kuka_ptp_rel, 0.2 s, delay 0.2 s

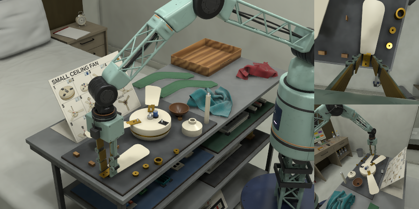R joints -29 60 71 0 49 157, 878 468 851, 0 0 -100, -79 61 0, 44. Torso joints 148. Base. Camera 627 1719 1885, 4 -86 -51, -100 -5 0

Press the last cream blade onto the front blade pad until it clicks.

PTP_REL {A1 0.00, A2 0.00, A3 -0.01, A4 0.00, A5 0.01, A6 0.25}
GRIP(15.6)
